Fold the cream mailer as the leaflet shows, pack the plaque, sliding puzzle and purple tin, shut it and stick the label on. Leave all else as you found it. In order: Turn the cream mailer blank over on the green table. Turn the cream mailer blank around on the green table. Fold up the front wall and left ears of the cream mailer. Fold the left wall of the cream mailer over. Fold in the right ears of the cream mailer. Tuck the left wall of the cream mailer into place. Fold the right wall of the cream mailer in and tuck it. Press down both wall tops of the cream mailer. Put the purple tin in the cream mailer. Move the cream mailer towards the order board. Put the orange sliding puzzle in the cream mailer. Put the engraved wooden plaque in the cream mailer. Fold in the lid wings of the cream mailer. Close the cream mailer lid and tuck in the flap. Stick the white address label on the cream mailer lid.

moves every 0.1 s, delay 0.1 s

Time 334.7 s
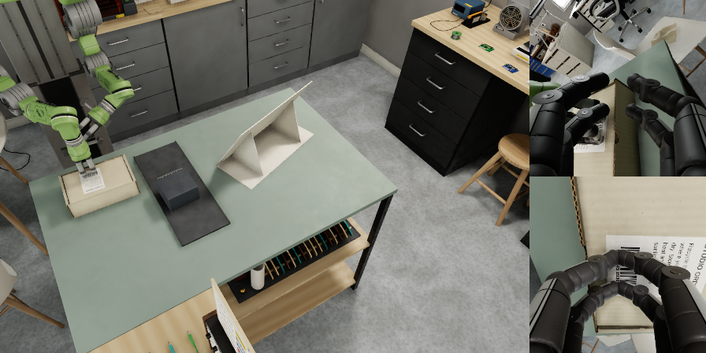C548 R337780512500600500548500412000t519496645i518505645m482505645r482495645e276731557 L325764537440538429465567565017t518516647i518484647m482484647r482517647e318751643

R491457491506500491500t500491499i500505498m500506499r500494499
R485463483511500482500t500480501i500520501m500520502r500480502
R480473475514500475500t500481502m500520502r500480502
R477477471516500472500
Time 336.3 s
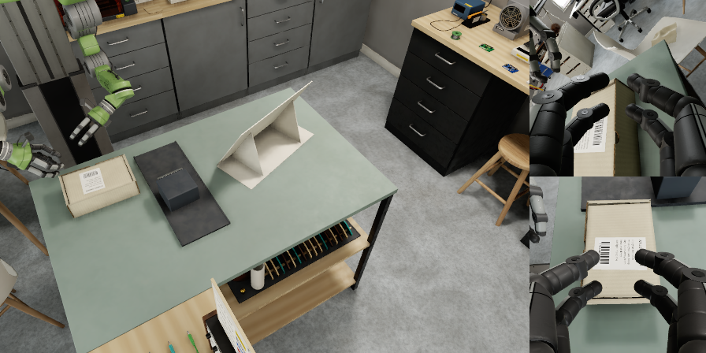C548 R324752493562571533548500412035t519475646i518525646m482526646r482474646e256723543 L325764536440538429466567565017t518516647i518484647m482484647r482517647e318751643

hold
hold
hold
R499499501
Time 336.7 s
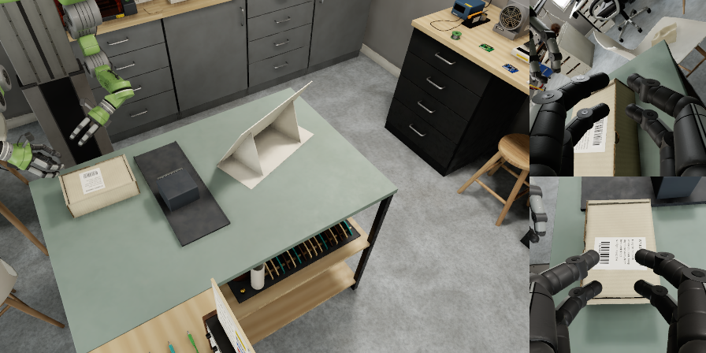C548 R324752493562571533548500412035t519475646i518525646m482526646r482474646e256723543 L325764537440538429466567565017t518516647i518484647m482484647r482517647e318751643

hold
hold
hold
hold
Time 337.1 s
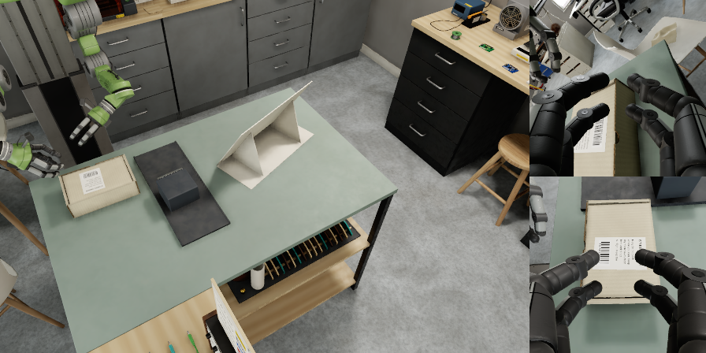C548 R324752493562571533548500412035t519475646i518525646m482526646r482474646e256723543 L325764537440538429466567565017t518516647i518484647m482484647r482517647e318751643

done
